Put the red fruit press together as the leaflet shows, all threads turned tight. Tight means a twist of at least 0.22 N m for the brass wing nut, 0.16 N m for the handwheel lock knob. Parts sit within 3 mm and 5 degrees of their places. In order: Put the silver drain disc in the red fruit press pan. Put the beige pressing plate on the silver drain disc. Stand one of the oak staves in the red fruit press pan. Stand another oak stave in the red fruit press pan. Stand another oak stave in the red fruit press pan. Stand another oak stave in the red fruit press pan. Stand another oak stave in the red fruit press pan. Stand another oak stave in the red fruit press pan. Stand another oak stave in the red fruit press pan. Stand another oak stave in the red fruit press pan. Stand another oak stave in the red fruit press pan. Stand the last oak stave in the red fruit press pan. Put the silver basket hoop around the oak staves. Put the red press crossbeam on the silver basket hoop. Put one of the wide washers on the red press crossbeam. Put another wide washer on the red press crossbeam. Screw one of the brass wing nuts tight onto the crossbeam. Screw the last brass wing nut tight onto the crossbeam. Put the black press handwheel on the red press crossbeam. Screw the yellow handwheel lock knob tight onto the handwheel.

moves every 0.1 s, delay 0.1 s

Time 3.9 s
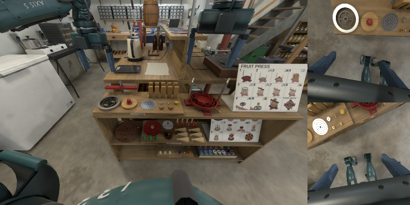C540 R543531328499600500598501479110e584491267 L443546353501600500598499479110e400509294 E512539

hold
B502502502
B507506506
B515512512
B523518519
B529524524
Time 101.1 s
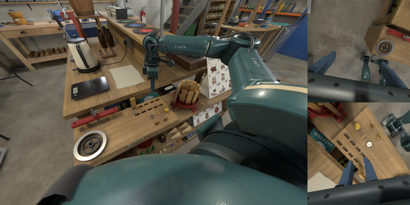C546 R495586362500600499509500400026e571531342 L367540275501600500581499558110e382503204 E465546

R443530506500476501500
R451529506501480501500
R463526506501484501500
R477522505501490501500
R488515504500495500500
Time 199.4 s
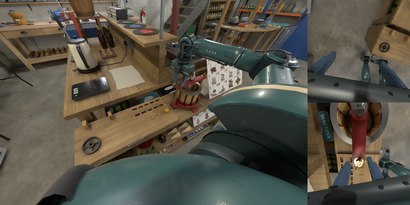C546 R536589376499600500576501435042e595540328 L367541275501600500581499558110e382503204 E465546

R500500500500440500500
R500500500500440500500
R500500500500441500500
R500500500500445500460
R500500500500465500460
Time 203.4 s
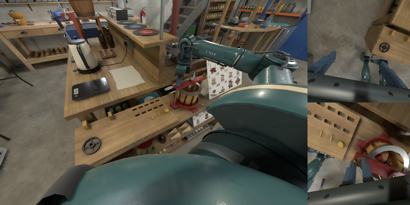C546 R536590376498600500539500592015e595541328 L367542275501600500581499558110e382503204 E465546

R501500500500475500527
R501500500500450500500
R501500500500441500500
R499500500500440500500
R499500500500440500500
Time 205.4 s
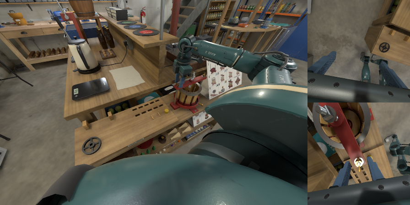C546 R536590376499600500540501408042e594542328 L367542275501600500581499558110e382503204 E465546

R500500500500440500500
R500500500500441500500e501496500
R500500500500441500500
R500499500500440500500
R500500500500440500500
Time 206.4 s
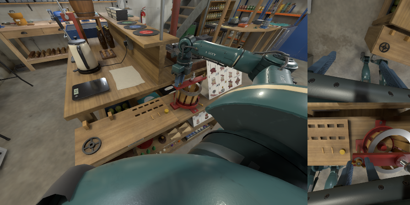C546 R533593373498600500575501566023e592544325 L365545272501600500581499558110e379506200 E465546

hold
R500500500500504500500
R500500500500525500500
R500500500500548500500
R500500500500558500500
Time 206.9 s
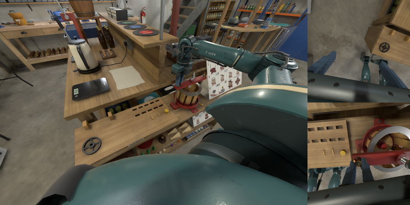C546 R533593372499600500584501554015e592544325 L365545272501600500581499558110e379506200 E465546

R500500500500559500500
R500500500500559500500
R500500500500560500500
R500500500500560500500
R500500500500559500500e501498500
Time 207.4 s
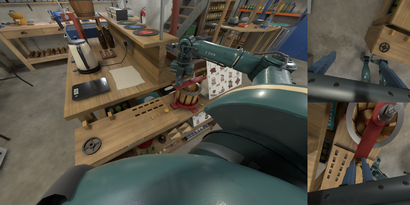C546 R533593373499600501586501449015e592545325 L365544272501600500581499558110e379506200 E465546

R500500500500559500500
R500500500500560500500
R500500500500560500500
R500500500500560501500
R500500500500560501500
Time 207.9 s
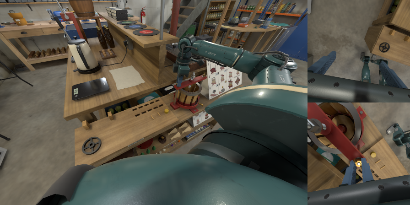C546 R536590376499600500491500400015e594542328 L367542275501600500581499558110e382503204 E465546

R500500500500559500500
R500500500500559500500
R500500500500560500500e501497500
R500500500500560500500
R500500500500560500500
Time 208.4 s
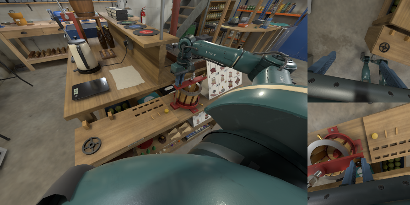C546 R536590376499600500406499465015e595541328 L367542275501600500581499558110e382503204 E465546

R500500500500560500500
R500500500500559500500
R500500500500559500500
R500500500500560500500
R500500500500560500500
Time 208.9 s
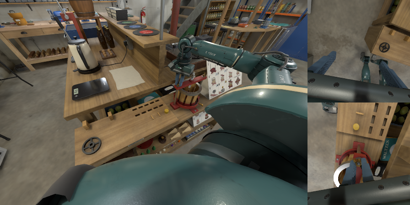C546 R536590376499600500427499569015e594542328 L367542275501600500581499558110e382503204 E465546

R500500500500560500500
R500500500500560500500
R500500500500555500500e501497500
R500500500500534500500
R500500500500513500500
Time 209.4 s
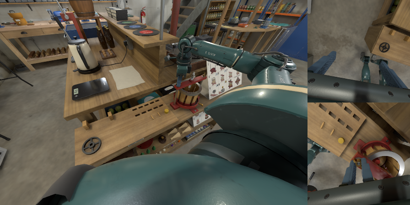C546 R536590376499600500529500596015e594542328 L367542275501600500581499558110e382503204 E465546

hold
hold
R500500500500475500527
R500500500500450500500
R500500500500441500500
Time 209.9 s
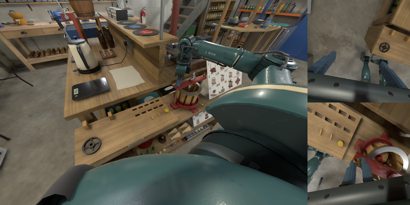C546 R536590376499600500526500597018e594541328 L367542275501600500581499558110e382503204 E465546

R500500500500441500500
R500501500500441500500
R500501500500441500500
R500500500500441500500
R500499500500441500500
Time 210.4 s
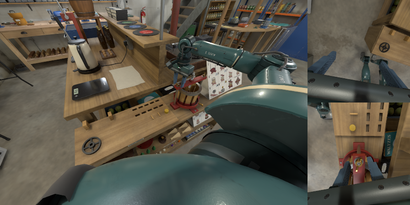C546 R536590376499600500425499566042e594542328 L367542275501600500581499558110e382503204 E465546

R500500500500441500500
R500500500500441500500e501497500
R500500500500440500500
R500499500500445501460
R500501500500466500460
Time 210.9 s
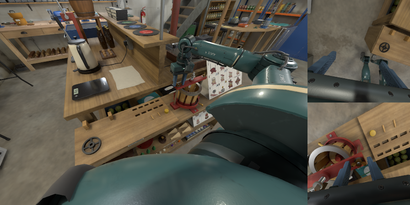C546 R536590376499600500408499461042e594541328 L367542275501600500581499558110e382503204 E465546

R500500501500488500464
R500500500500498500500
hold
hold
R501500500500502500500
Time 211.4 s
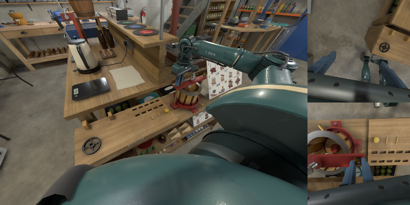C546 R536590376499600500424499435015e595541328 L367542275501600500581499558110e382503204 E465546

R501500500500512500500
R501500500500522500500
R500500500500527500500
R500500500500528500500
R500500500500527500500
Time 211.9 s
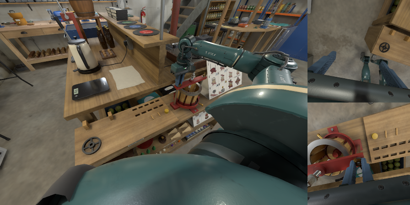C546 R536590376499600500409499458015e595542328 L367542275501600500581499558110e382503204 E465546

R500500500500527500500
R500500500500528500500
R500500500500527500500
R500500500500489500500
R500500500500479500500
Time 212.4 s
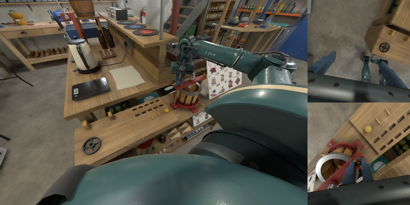C546 R536590376499600500400499506015e594542328 L367542275501600500581499558110e382503204 E465546

hold
hold
hold
R500500500500499500515
hold
hold
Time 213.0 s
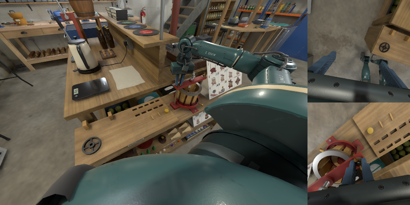C546 R536590376499600500401499488020e594542328 L367542275501600500581499558110e382503204 E465546

hold
hold
hold
R500494500
R500485500
R497480498500498500500
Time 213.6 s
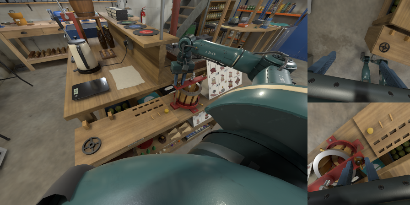C546 R536588376499600500401499488030e594542328 L367542275501600500581499558110e382503204 E465546

R492483495500496500500
R483488489500492500500
R472495482500487500500
R461501476500481500540
R453506470500477500540
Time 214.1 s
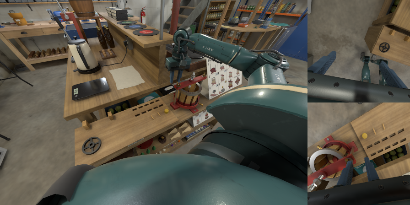C546 R526582370499600501404499472030e591542331 L367542275501600500581499558110e381503204 E465546

R448511467500475500540e470508518
R446515466499474500540e465507519
R446517466499474500540e461510518
R446520466500474500540
R446522466500474500537
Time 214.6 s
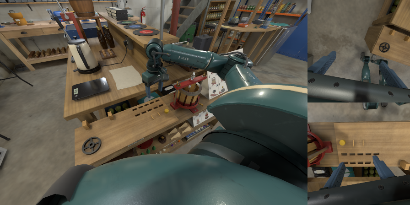C546 R498589351500600500428500430074e574546340 L367541275501600500581499558110e382503204 E465546

R446523466500474501500
R446524466500474501500
R447524466500474500500
R446524466500474500500
R446524466500474501500
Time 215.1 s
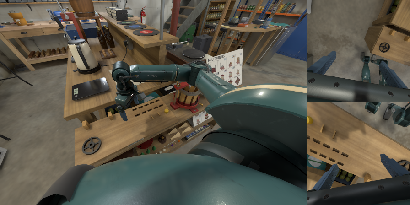C546 R468602332500600500471500404106e545555344 L367542275501600500581499558110e382503204 E465546

R447524466500474501500
R447524466500474501500
R446523467500474501500
R446522467500474500500
R450521469500476500500
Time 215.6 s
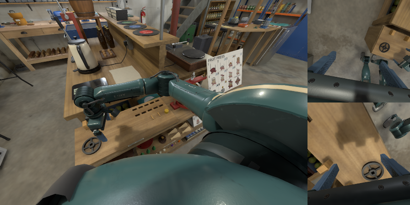C546 R439615314500600500520500402106e514561336 L367542275501600500581499558110e382503204 E465546

R457519473500480501500
R468516481500485501500
R479513488500490501500
R489508494500495501500
R496504498500498501500
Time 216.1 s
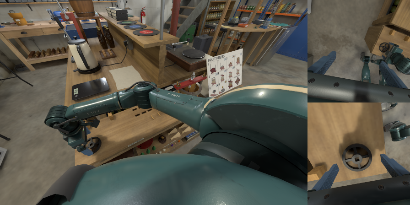C546 R421624302500600500548500413106e494563322 L367542275501600500581499558110e382503204 E465546

hold
hold
hold
R499509504499501500500e500508500 Le502505501
R498517506
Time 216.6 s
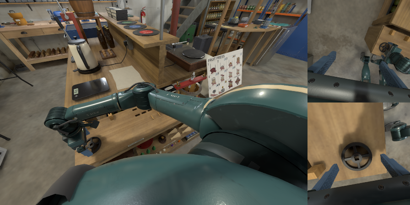C546 R420625302499600500549500413106e493563321 L367542275501600500581499558110e382503204 E465546

R499520504
R499517501
R500511500
R500503500500501500460
R500500500500501500460
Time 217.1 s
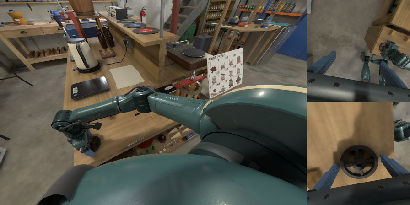C546 R420631303499600499548500413106e493566320 L367540275501600500581499558110e382502204 E465546

R500500500500500500460
R500500500500500500460
R500500500500500500490
R500500500500500500490
R500500500500500500490
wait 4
R505491503
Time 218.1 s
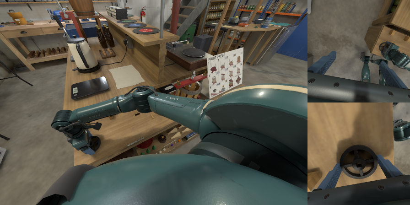C546 R420631303499600499548500412089e493566319 L367540275501600500581499558110e382502204 E465546

R512481507
R523476514
R534475521
R544475527
R550474531
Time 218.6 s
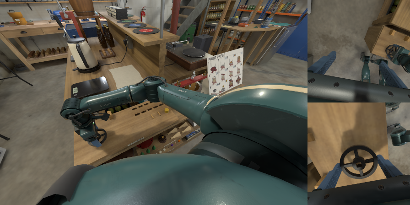C546 R432621311499600499548500412089e502562329 L367540275501600500581499558110e382502204 E465546

R554474532
R555474533
R554474533
R555474533
R555474533
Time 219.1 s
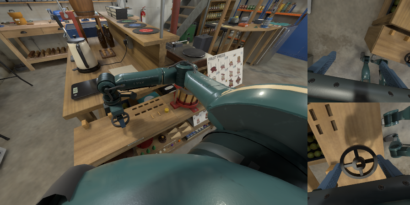C546 R461606328498600499548500412089e532555343 L367540275501600500581499558110e382502204 E465546

R555474534
R554474534
R554474533
R554474533
R554474533
